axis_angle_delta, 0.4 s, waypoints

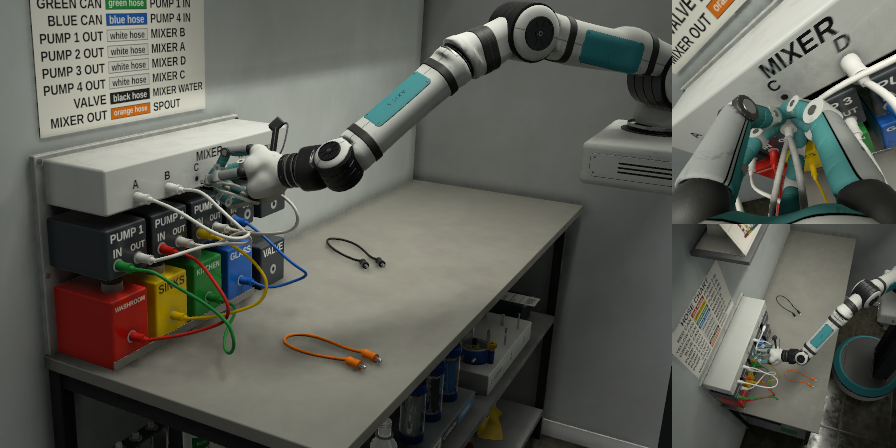R 740 554 299, 97 8 -23, -23 -3 -97, 13, tips 0 -8 141, 9 -7 146, 15 3 143, 7 19 141, -11 0 144. Base. Camera -110 1666 641, 45 -84 -29, -88 -48 3

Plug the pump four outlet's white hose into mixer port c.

position: 0.1 0.0 0.0; rotation: 0.18 -0.98 0.00 1.7; gripper: 1.2; thumb: 0.0 1.4 -1.0; index: -3.2 1.4 -3.0; middle: -2.5 -1.7 -2.3; ring: 0.3 -3.3 -2.1; little: 3.2 0.6 -2.7
base: 0.0 0.0 -0.1
